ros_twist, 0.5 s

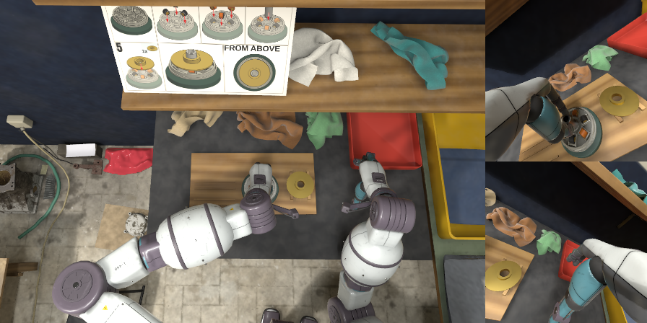R 639 11 169, 0 0 -100, 100 0 0, 119, tips 21 -14 152, 30 130 154, 6 130 155. L 592 299 100, 0 0 -100, -98 -19 0, 8, tips 22 -38 153, 24 -77 155, 9 -56 78. Base. Camera 369 321 1209, 25 5 -97, 19 -98 0

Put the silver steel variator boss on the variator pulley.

right_twist: {linear: {x: 0.000, y: 0.000, z: 0.000}, angular: {x: 0.00, y: 0.00, z: 0.00}}
right_gripper: {position: 0.119}
right_thumb: {thumb_x: 0.000, thumb_y: 0.000, thumb_z: 0.000}
right_index: {index_x: 0.000, index_y: 0.000, index_z: 0.000}
right_middle: {middle_x: 0.000, middle_y: 0.000, middle_z: 0.000}
left_twist: {linear: {x: 0.000, y: 0.001, z: -0.007}, angular: {x: 0.00, y: 0.00, z: 0.00}}
left_gripper: {position: 0.000}
left_thumb: {thumb_x: 0.000, thumb_y: 0.000, thumb_z: 0.000}
left_index: {index_x: 0.000, index_y: 0.000, index_z: 0.000}
left_middle: {middle_x: 0.000, middle_y: 0.000, middle_z: 0.000}
cmd_vel: {linear: {x: 0.000, y: 0.000}, angular: {z: 0.000}}
